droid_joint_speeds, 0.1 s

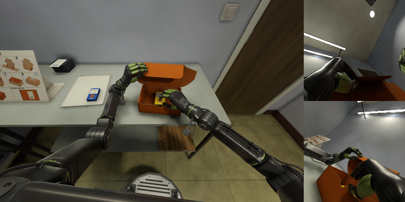R joints 28 41 -48 115 39 -10 9, 477 -14 925, 49 62 -61, 38 47 79, 20, tips 16 29 124, 21 64 125, 4 64 125, -12 65 121, -27 67 109. L joints 39 4 4 54 135 -84 -115, 582 88 1027, 42 -90 15, 32 -1 -95, 0, tips 13 -41 124, 17 -52 124, 5 -55 127, -14 -59 125, -28 -50 110. Torso joints 382. Base. Head 6 49. Camera 97 6 1348, 66 7 -75, 10 -99 0

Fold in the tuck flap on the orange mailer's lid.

[0.00, 0.00, 0.00, 0.00, 0.00, 0.00, 0.00, 0.74, 0.000, 0.000, 0.000, 0.000, 0.000, 0.000, 0.000, 0.000, 0.000, 0.000, 0.000, 0.000, 0.000, 0.000, 0.000, 0.07, -0.01, 0.00, -0.17, 0.02, -0.16, -0.09, 1.00, 0.000, 0.000, 0.000, 0.000, 0.000, 0.000, 0.000, 0.000, 0.000, 0.000, 0.000, 0.000, 0.000, 0.000, 0.000, 0.000, 0.000, 0.000, 0.00, 0.00, 0.00]
